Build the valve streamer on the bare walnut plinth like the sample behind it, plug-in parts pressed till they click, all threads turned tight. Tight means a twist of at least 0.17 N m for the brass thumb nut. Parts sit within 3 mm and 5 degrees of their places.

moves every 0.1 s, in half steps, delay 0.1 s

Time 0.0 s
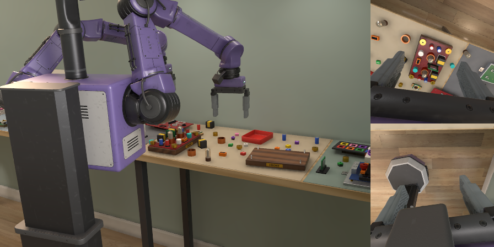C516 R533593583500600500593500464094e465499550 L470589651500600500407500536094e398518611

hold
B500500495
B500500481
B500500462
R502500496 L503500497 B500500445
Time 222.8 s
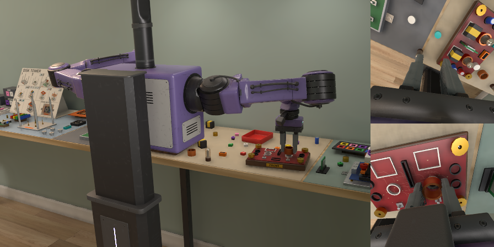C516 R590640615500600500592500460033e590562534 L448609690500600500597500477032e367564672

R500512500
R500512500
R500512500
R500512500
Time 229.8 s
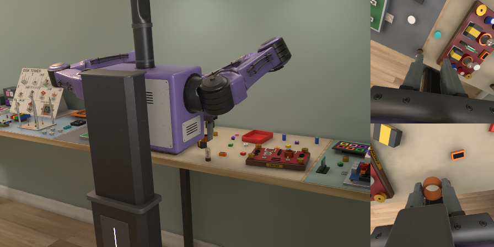C516 R518632643500600500587500451034e575544592 L448609690500600500597500477032e367564672

R640480444e573512371
R640480444498492499500
R640482444
R640482444498492499500e543526364
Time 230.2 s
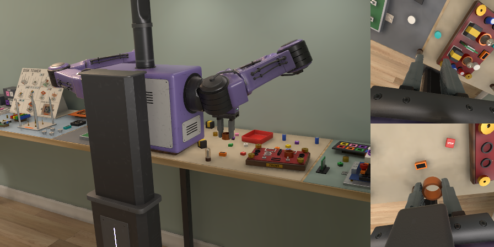C516 R538629635500600500589500455034e586545572 L448609690500600500597500477032e367563672

R640484444498492499500e533532366
R640490444498492499500e525540370
R637504444498494499500e515544385
R620530452498494499500
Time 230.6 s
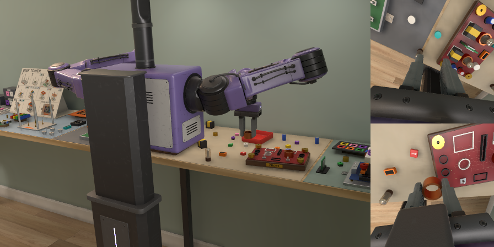C516 R559627627500600500591500458034e590551552 L448609690500600500597500477032e367564672

R597558461
R563572474
R534572487
R514550493
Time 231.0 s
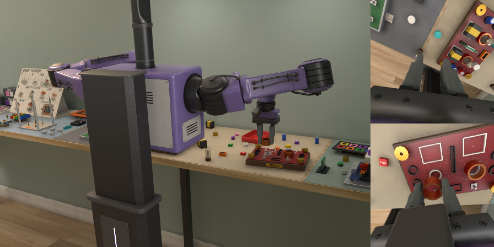C516 R571636622500600499591500460034e591556545 L448608690500600500597500477032e367564672

R504528498
hold
hold
hold
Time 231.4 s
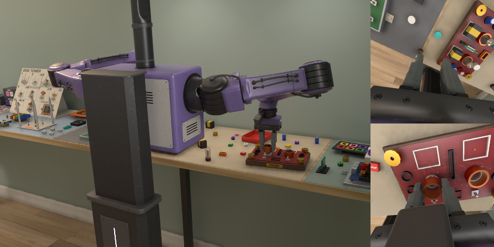C516 R572639622500600499592500460034e591557546 L448609690500600500597500477032e367564672

R500500500
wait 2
R500502500
R500506500
R500508500
R500510500
R500510500
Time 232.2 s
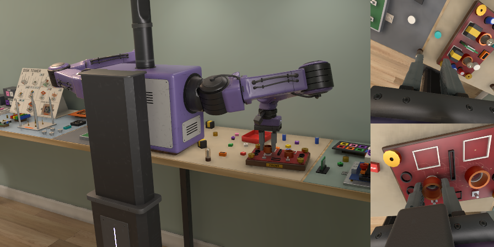C516 R572640622500600499592500460034e591557546 L448609690500600500597500477032e367564672

R500512500
R498512499
R498512499
R500512500
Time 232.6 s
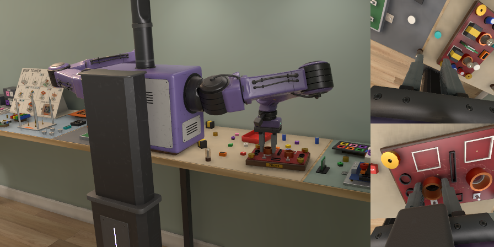C516 R572642622500600499592500460034e591558546 L448609690500600500597500477032e367564672

R500514500
R500514500
R500516500
R500522500
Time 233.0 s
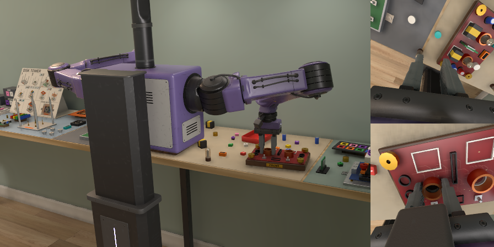C516 R572643622500600500592500460034e591558547 L448608690500600500597500477032e367564672

R502500501
R500500500
hold
hold
